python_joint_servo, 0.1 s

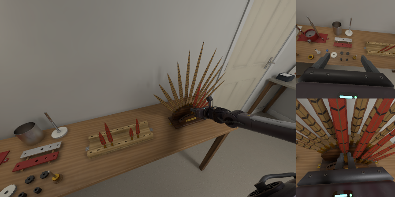R joints 7 91 -37 93 0 -2 -89, 580 -536 128, 86 0 -51, -1 -100 0, 11. L joints 118 117 -79 138 -81 2 112, 387 417 327, 71 0 -71, 0 -100 0, 100. Torso joints 698. Base. Head -20 35. Camera 135 -31 646, 77 -28 -58, -34 -94 0
right.servo_j([0.120, 1.597, -0.645, 1.616, -0.005, -0.034, -1.546])
right.gripper.move(0.011)
left.servo_j([2.051, 2.045, -1.376, 2.412, -1.412, 0.031, 1.958])
left.gripper.move(0.100)
torso.move(0.698)
base.move(0.000, 0.000, 0.000)
head.move(-0.348, 0.617)

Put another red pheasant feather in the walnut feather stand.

right.servo_j([0.117, 1.595, -0.648, 1.616, 0.002, -0.035, -1.547])
right.gripper.move(0.007)
